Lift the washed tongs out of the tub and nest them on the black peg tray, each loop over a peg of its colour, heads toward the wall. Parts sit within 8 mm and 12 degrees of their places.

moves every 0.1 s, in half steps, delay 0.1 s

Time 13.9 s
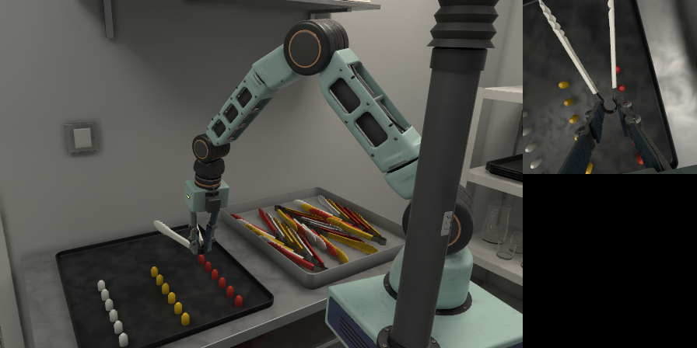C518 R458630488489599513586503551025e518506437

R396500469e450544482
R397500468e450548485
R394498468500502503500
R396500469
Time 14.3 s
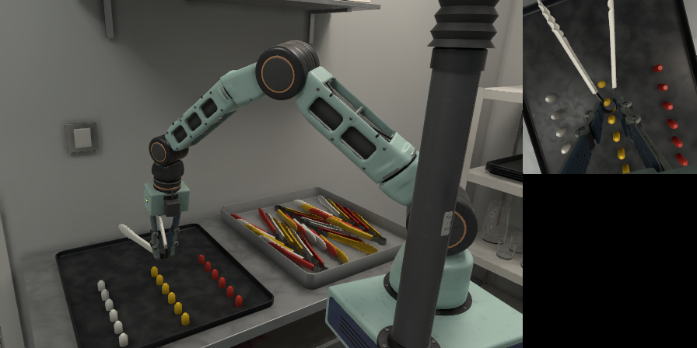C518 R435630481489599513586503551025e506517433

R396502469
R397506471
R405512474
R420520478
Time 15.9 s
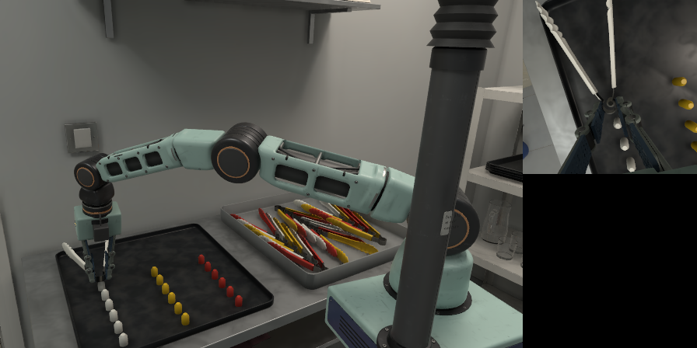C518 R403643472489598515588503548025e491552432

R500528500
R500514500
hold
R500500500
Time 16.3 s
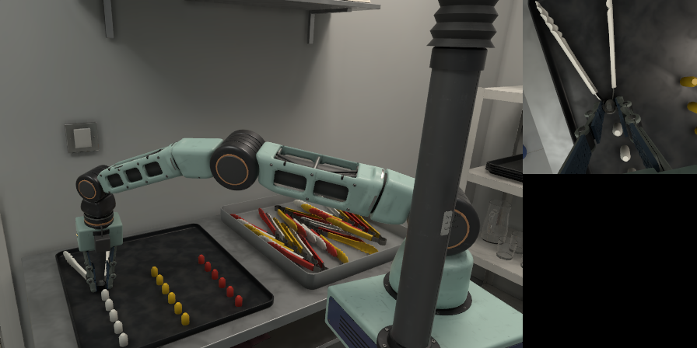C518 R403648472488598515588503548025e490554432

hold
R500500500500500500525
hold
hold
hold
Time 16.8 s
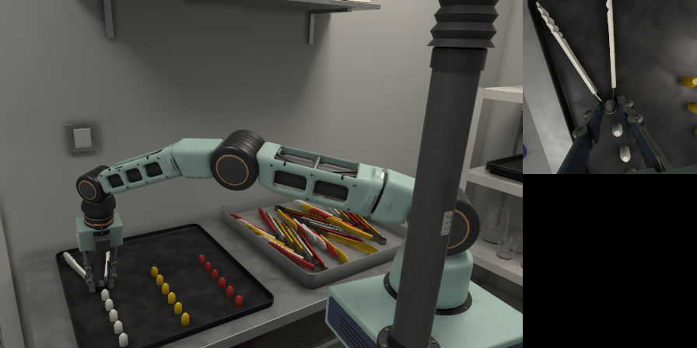C518 R403648472488598515588503548041e490554432

hold
hold
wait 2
R500480500
R502460501
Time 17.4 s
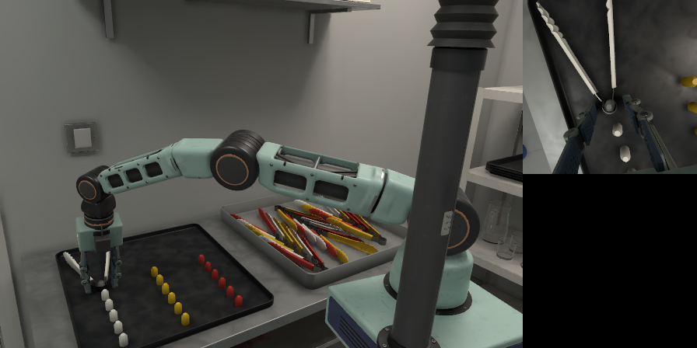C518 R403648472489598515588503548050e490553432

R512438504
R528428510498500499500
R558436521
R586458531
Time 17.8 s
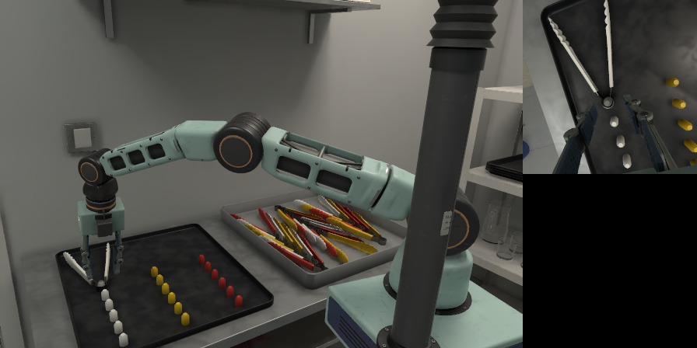C518 R407634474488598514588503548050e495537432

R602478537497498497500
R605492536
R605502536497500495500
R606502537
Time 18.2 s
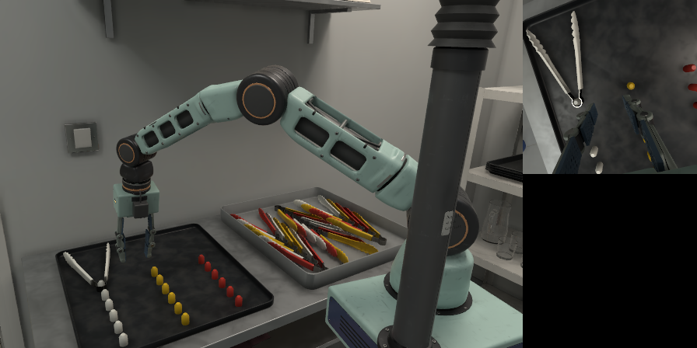C518 R429630481489599513587504549050e506519435

R608502539498498496500
R603500538498498496500
R603500538
R603500538497500497500
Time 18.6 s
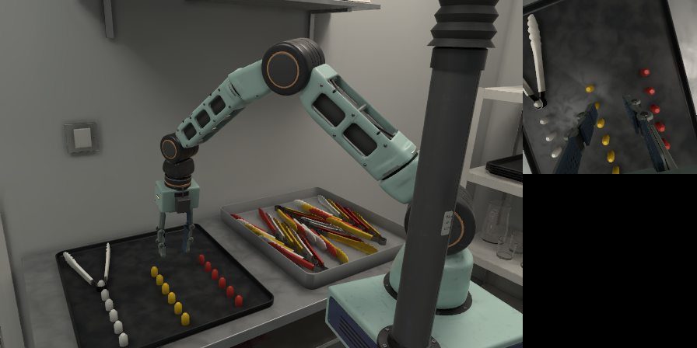C518 R455630491491599511587502549050e517508440

R603500538495500496500
R605500539
R606500537498498496500
R606500537498498496500
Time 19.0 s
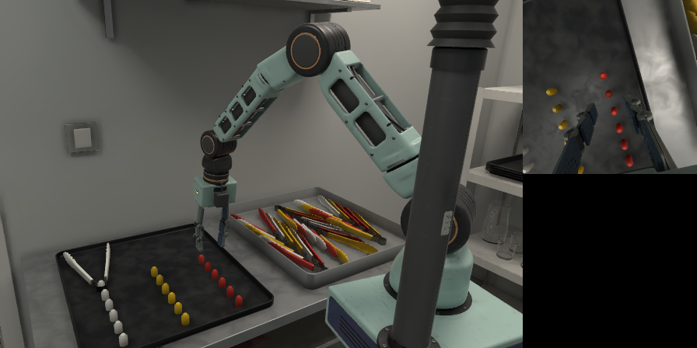C518 R475630498492599509587502550050e529502445

R605500539
R606500540497500497500
R606500537497498497500
R606500537498498496500
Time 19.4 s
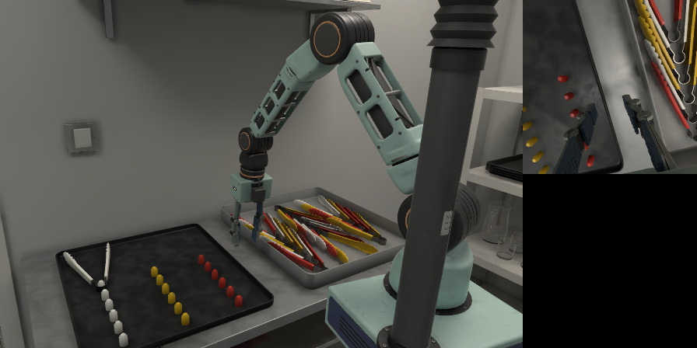C518 R498630506493599507586502550050e540498451

R605500539498500496500e539492516
R603500538498500496500
R606500537
R606500537497498497500
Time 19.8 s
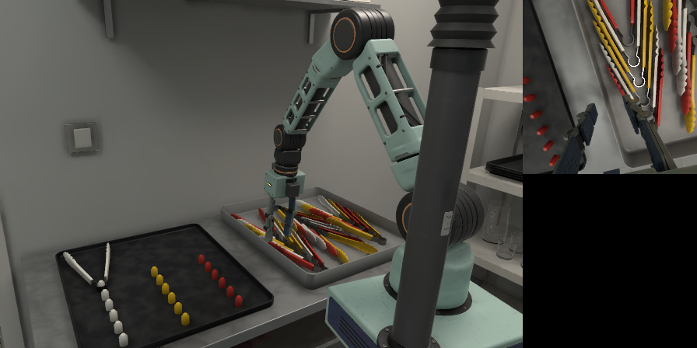C518 R521630515495600506586501551050e550496455

R606500537
R606500540498500496500
R605500539498500496500
R603500538
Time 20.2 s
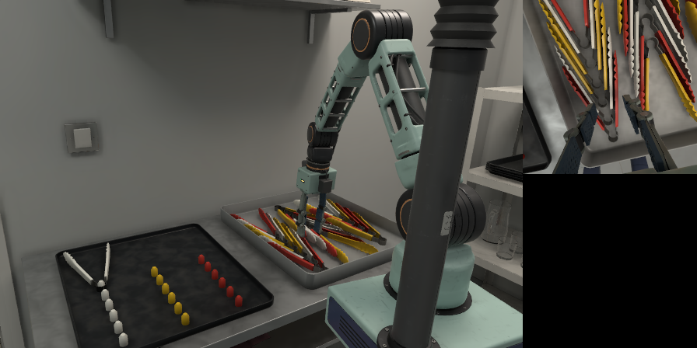C518 R544630523496600504586501552050e560497461

R606500537500498497500
R608500539498498496500
R603500538
R606500537497500497500
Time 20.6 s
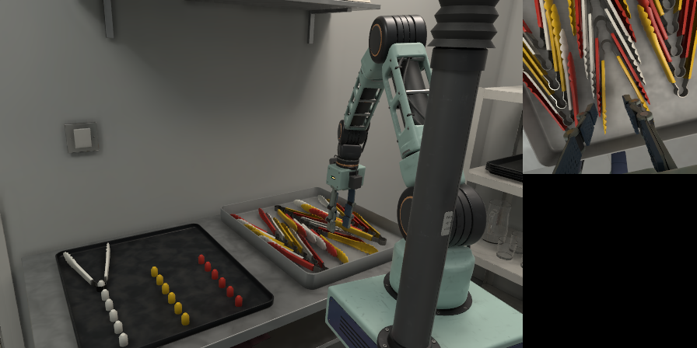C518 R567630532498600502585501553050e569500466

R605502536
R606506537500498497500
R593514535500498497500
R580520529
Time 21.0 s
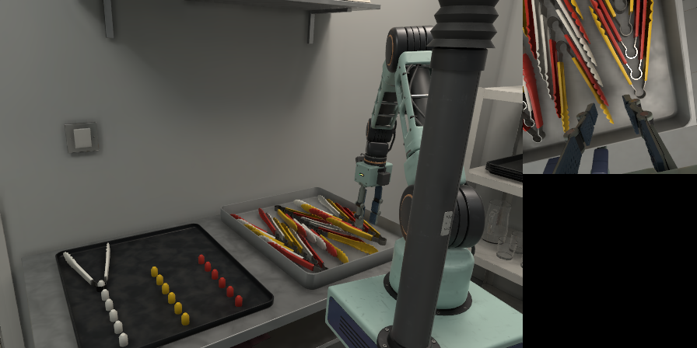C518 R589631540499600501584500554050e579506473

R553526520500500497500
R532526511
R512516504
R503504503
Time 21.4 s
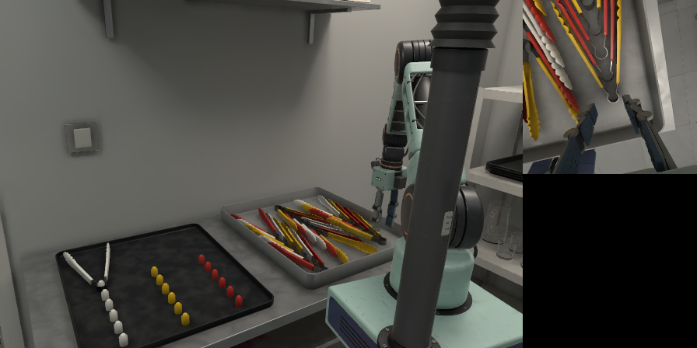C518 R600636543500600500584500554050e583510477

hold
hold
R503528500
R504554501
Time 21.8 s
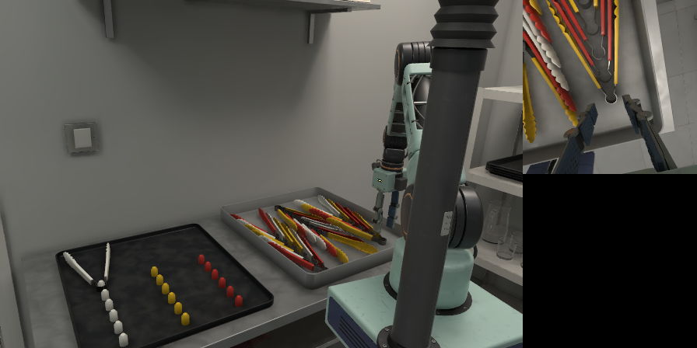C518 R600637544500600501584499554050e583511478

R504558501
R502542501
R500522500500500500500
hold
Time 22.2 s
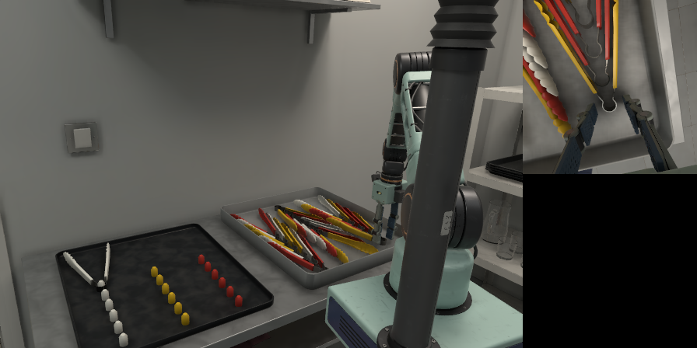C518 R600648544500600500584500554050e584517482

R500500500
hold
R500500500500500500460
R500500500500500500460
R500500500500500500460
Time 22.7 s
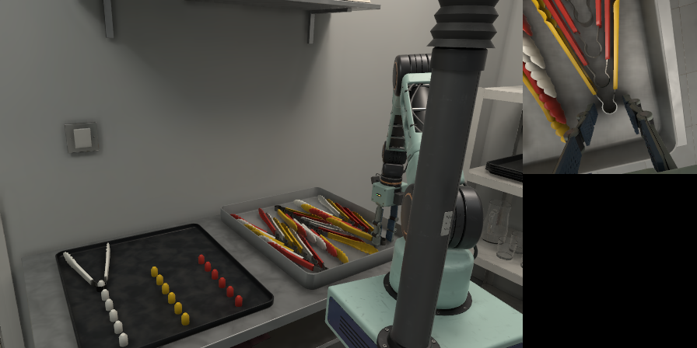C518 R600648544500600500584500554047e584517482

R500500500500500500460
R500500500500500500470
hold
hold
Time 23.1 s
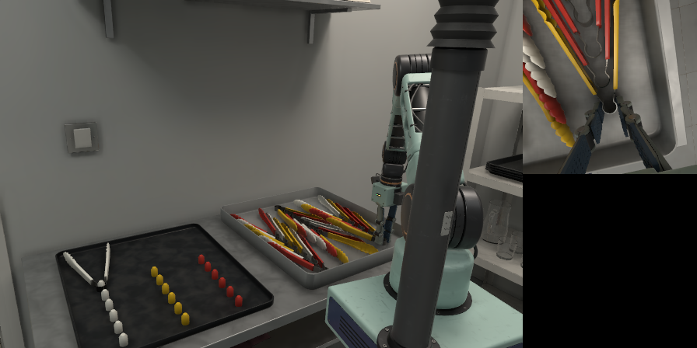C518 R600648544500600500584500554025e584517482

hold
hold
hold
R500478500
R498456499
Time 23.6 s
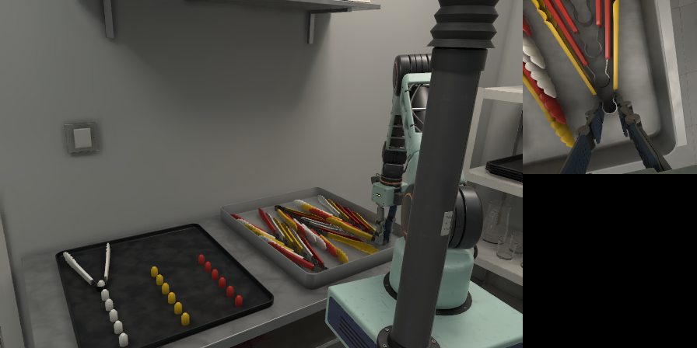C518 R600648544500600500584500554025e584516481

R494442498
R485440496
R456442487
R426452476
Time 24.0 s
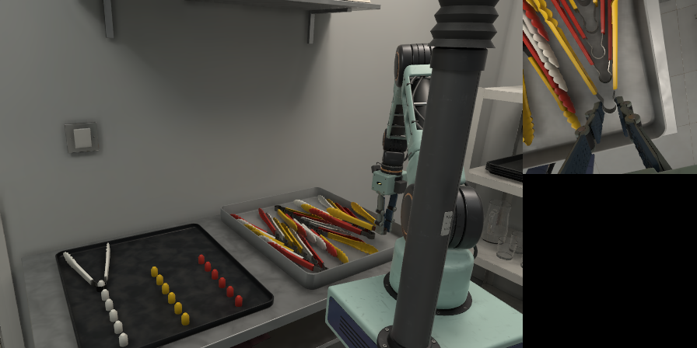C518 R598635543500600500584500554025e581508475

R403470470e446466469
R397488468e445476473
R399498469499502502500e451482478
R397500468
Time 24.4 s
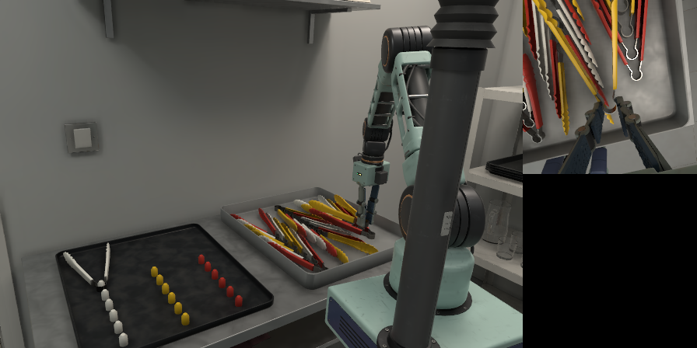C518 R577630536501600500584499554025e570502469

R396500467
R394500468
R393500467
R394500468
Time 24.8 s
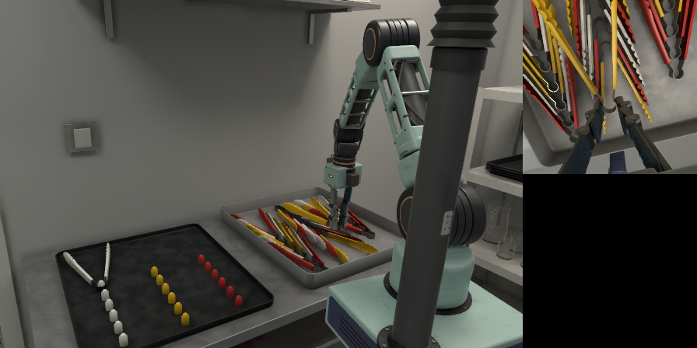C518 R555630529500600500585500553025e560500464

R397500468500502500500
R396500467
R396500467
R396500469
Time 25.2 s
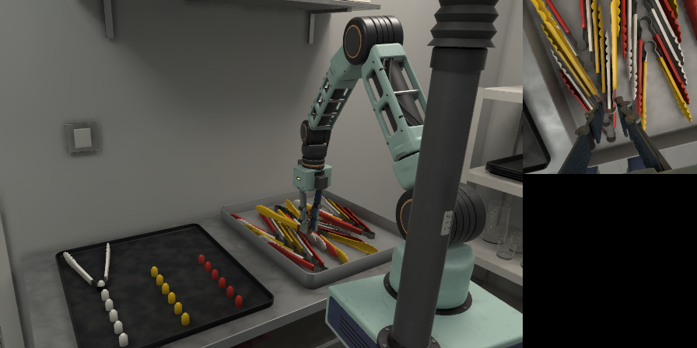C518 R532630522501600500585499552025e549500460

R394500468
R394498468
R396498467500502503500
R396500467
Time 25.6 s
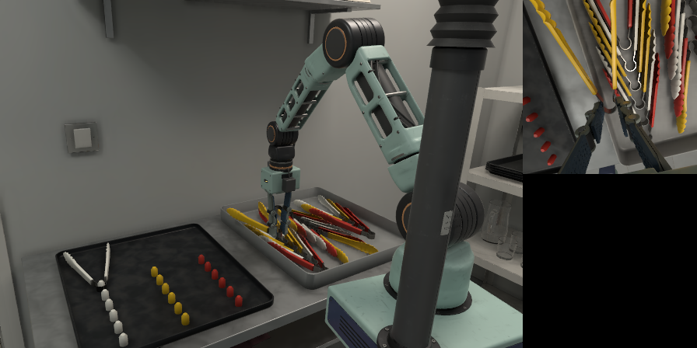C518 R509629515501600500585499552025e539502456

R397500468
R396500467
R394500465
R396500467
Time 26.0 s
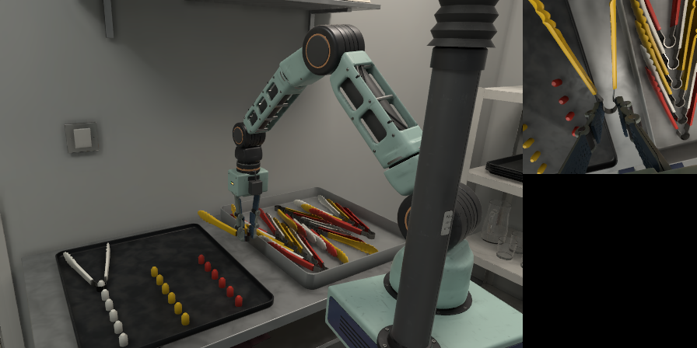C518 R487630508500600500586500551025e529506453

R394498468
R399500469500502500500
R399500469
R397500468
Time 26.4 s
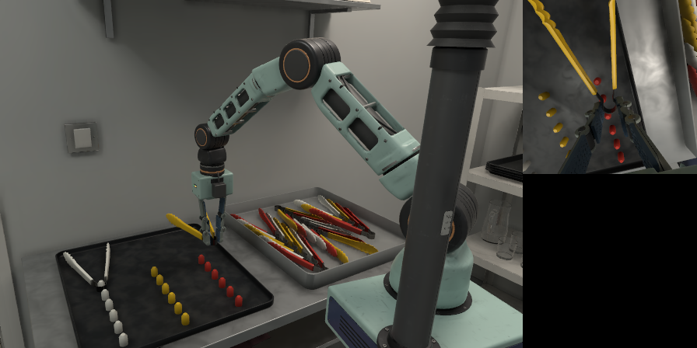C518 R464630500501600500586499551025e518514450

R397502468
R397506468
R409514472
R425520478
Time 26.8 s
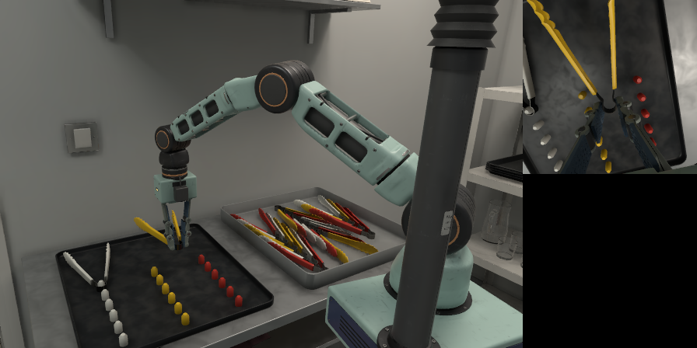C518 R442630493501600500586499551025e506527448

R449524484500502503500
R468524492
R487516497
hold
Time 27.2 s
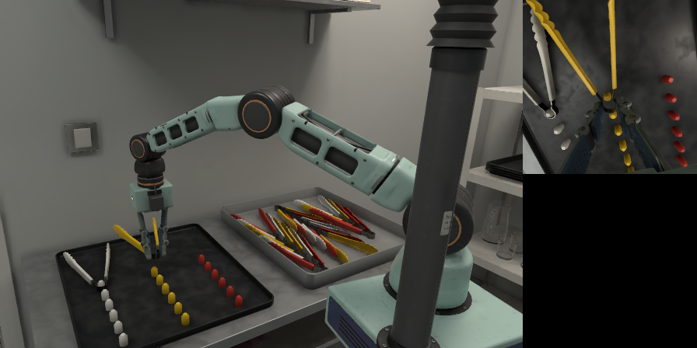C518 R432635490501600500587499550025e502535448

hold
R500498500
R500502500
R501518498501500498500
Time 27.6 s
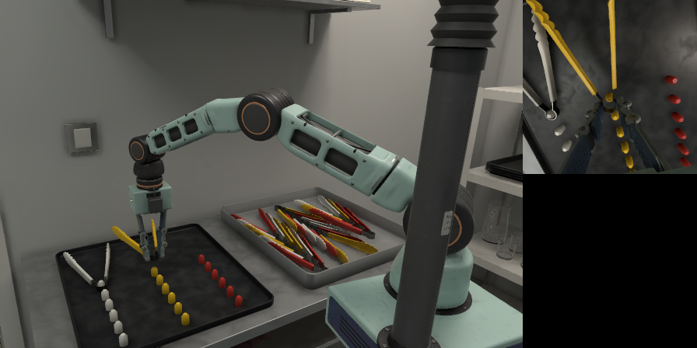C518 R432636490500600500587500550025e502535448

R501534498
R498542499
R500542500502502501500
R500536500
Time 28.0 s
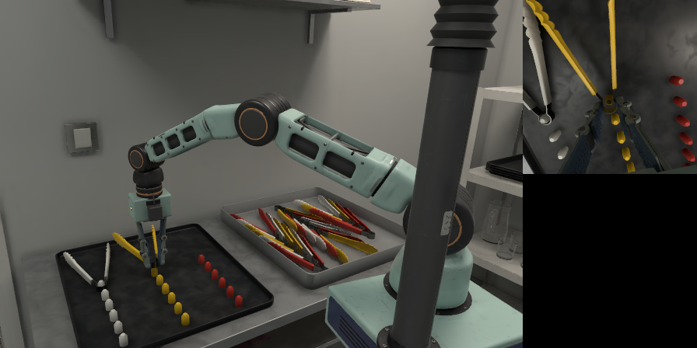C518 R432643490501600501587499550025e500539448

R500526500
R500514500
hold
hold
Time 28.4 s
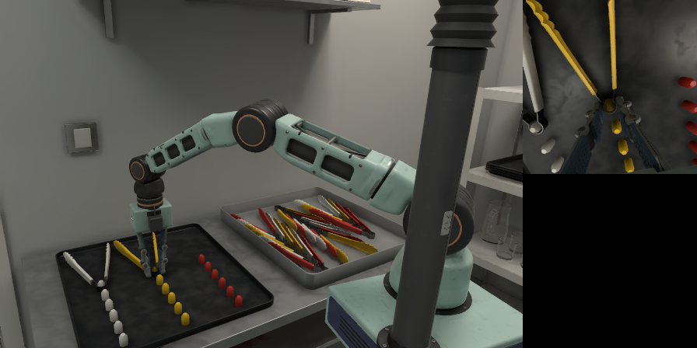C518 R432648490501600501587499549025e500541448

hold
R500500500500500500525
hold
hold
hold
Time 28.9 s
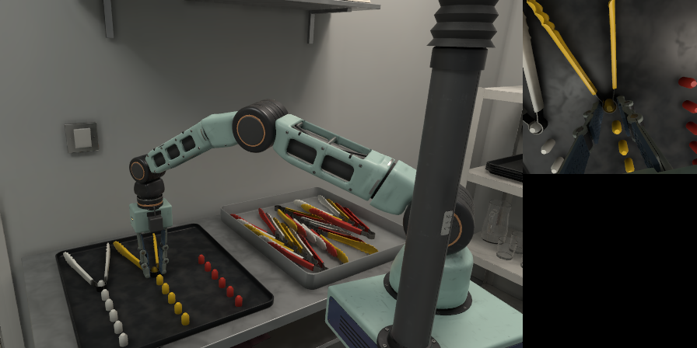C518 R432648490501600501587499549041e500541448

hold
hold
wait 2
R500480500
R502460501
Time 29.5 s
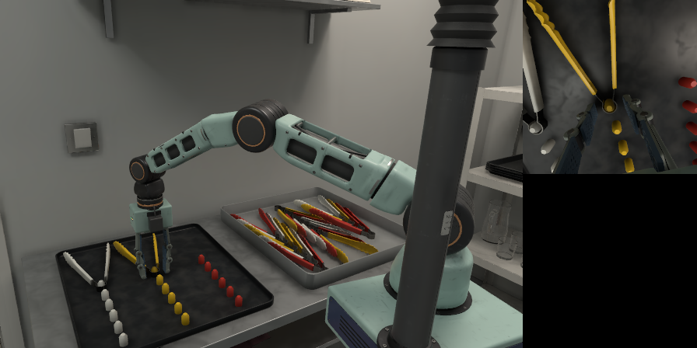C518 R432648490501600501587499549050e500540448

R512438504
R530426511
R558434524e535432498
R584456533498498499500e544430503
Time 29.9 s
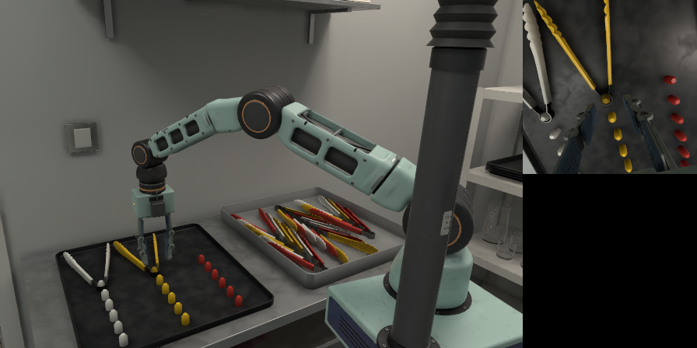C518 R436634492500600501587499549050e506528447

R599478540
R605492542
R605500542
R604500541501498498500
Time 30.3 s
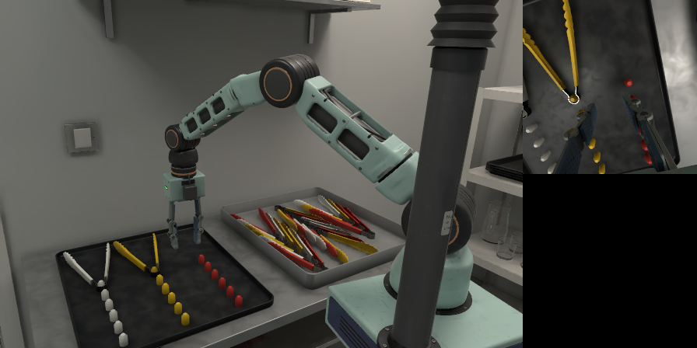C518 R458630500500600501587499550050e517515450

R604500541
R605500542
R605500542
R605500542498498499500
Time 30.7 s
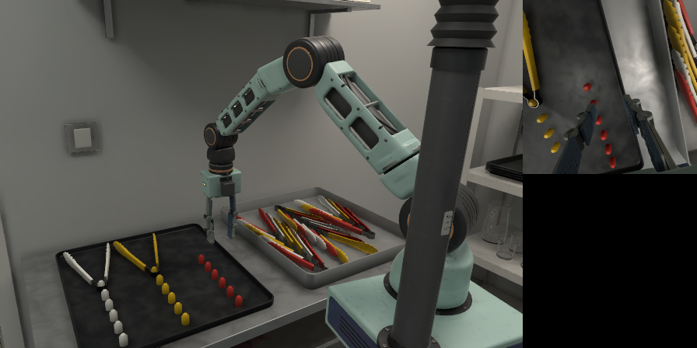C518 R480630509500600501586499551050e528508454

R605500539
R605500542
R607500543
R604500541
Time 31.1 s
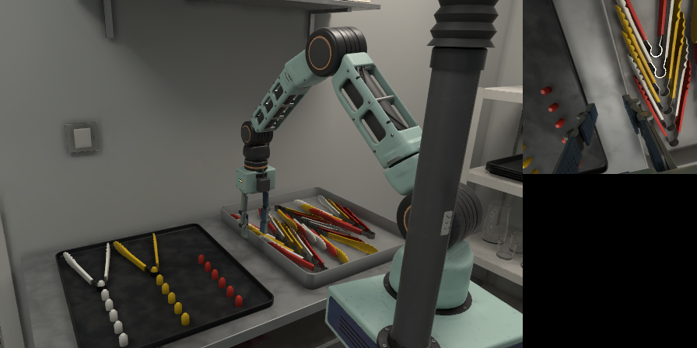C518 R504630518500600501586500551050e539504459

R604500541
R604500541500498500500
R604500541
R604500541
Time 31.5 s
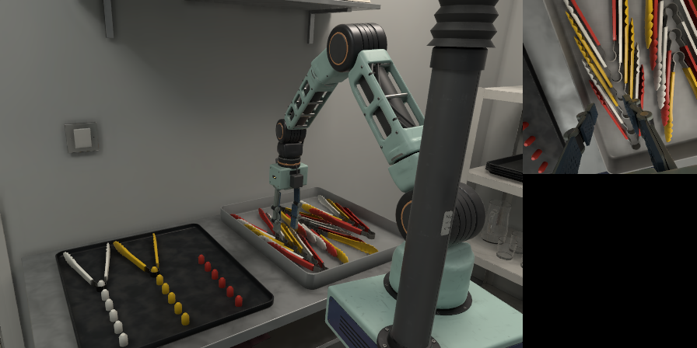C518 R526630527500600500585500552050e550503464

R606500540
R606500540
R604500541501498498500
R605500542
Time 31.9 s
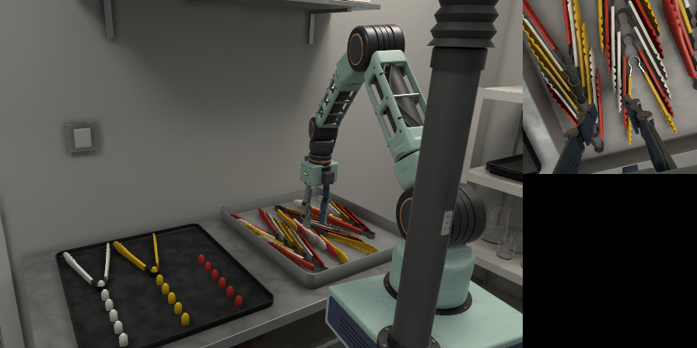C518 R549630536500600500585500552050e560504469

R605500542
R604500541
R606502540500498500500
R605504539
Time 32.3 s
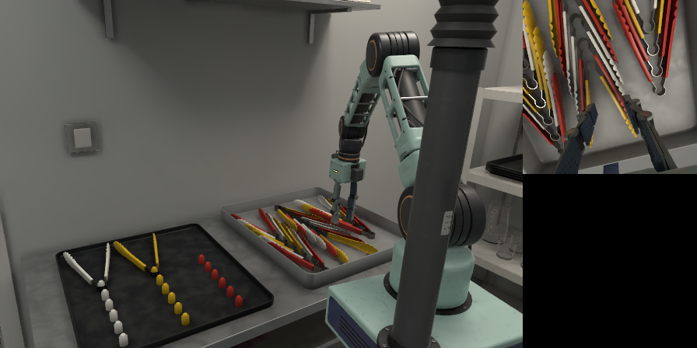C518 R572630545500600500585500553050e571508475

R593514535e534532528
R578520530e528534528
R552526522e524528522
R531524512501500498500
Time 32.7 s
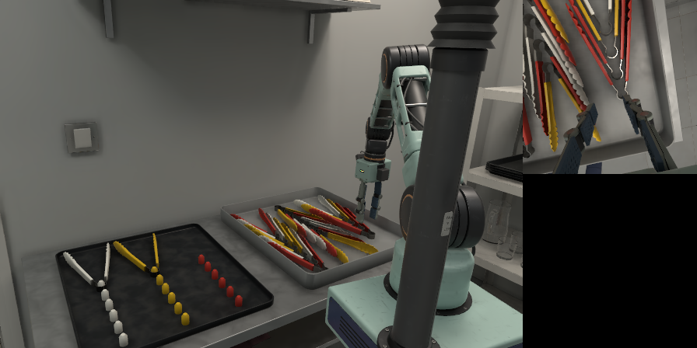C518 R591633552499600500584501554050e579515481

R513516506
R503506503
hold
hold
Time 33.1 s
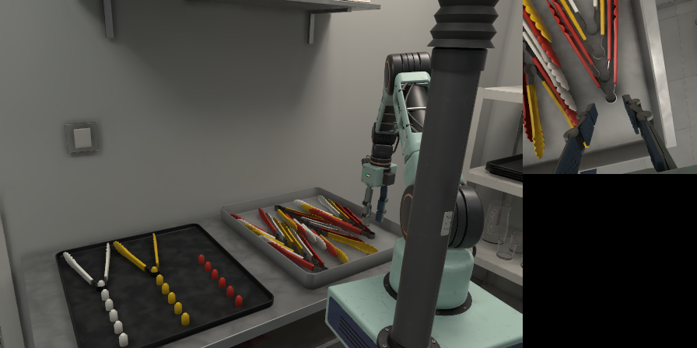C518 R594636554500600500584500554050e580516482

R502528501
R504556501
R503560500
R500544500
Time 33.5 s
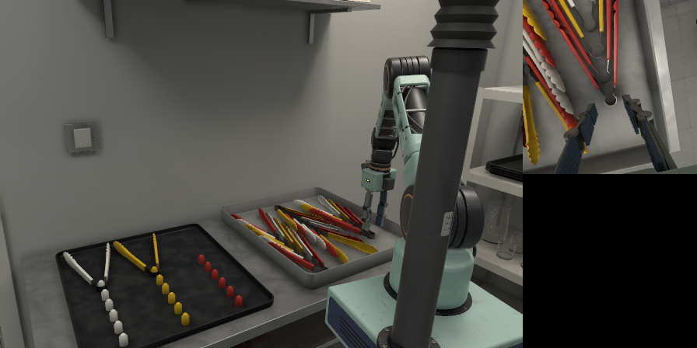C518 R594644554500600500584500554050e580521485

R500522500
hold
R500500500
hold
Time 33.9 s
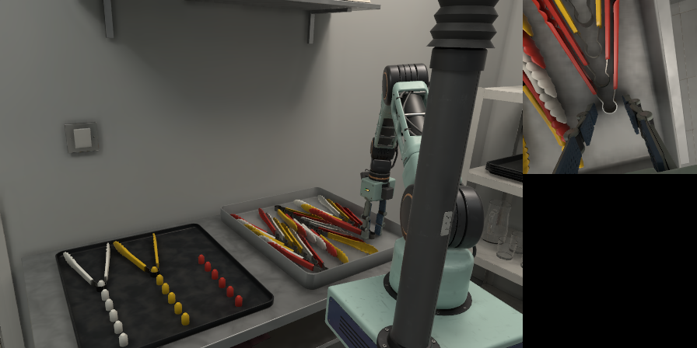C518 R594648554500600500584500554050e580522486

R500500500500500500460
R500500500500500500460
R500500500500500500460
R500500500500500500460
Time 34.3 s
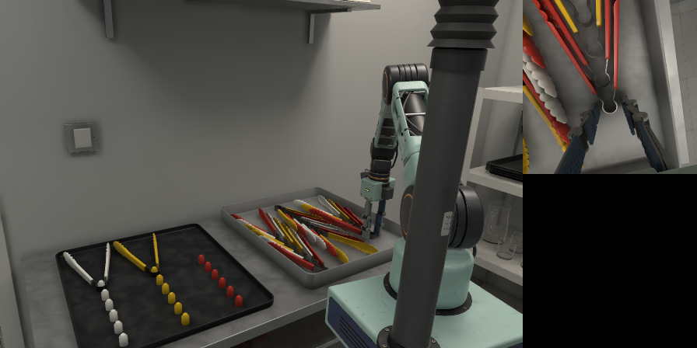C518 R594648554500600500584500554028e580522486

hold
hold
hold
hold
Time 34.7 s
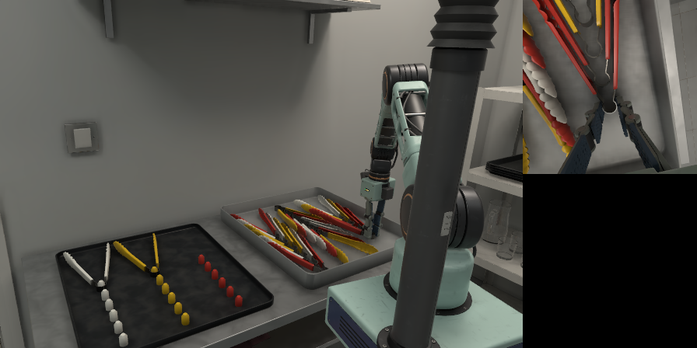C518 R594648554500600500584500554025e580522486

hold
hold
R500480500
R500458500
R497442497
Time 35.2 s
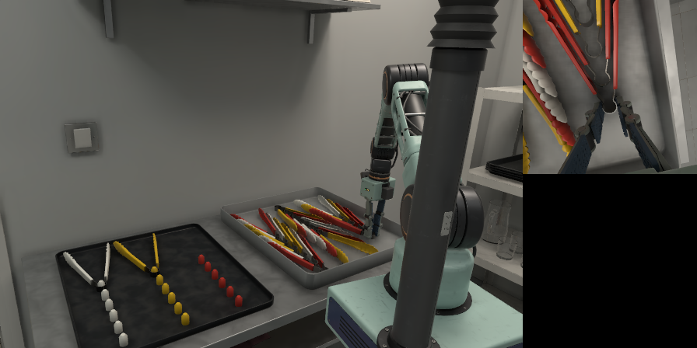C518 R594645554500600500584500554025e580520485

R487440494
R457440486
R426448476
R404468469
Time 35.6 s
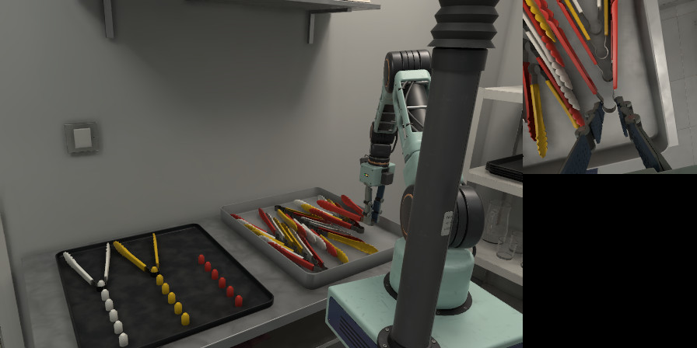C518 R588632551500600501584500554025e575511478

R398488466
R397498465
R397500465
R397500465500502500500
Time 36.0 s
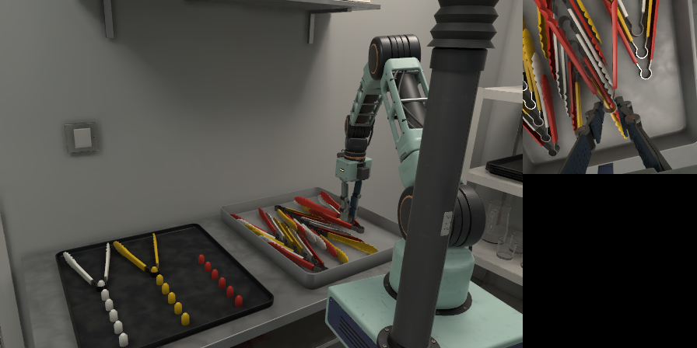C518 R566629544500600500584499554025e565506472

R397500465
R397500465
R397500465499500502500
R397500465
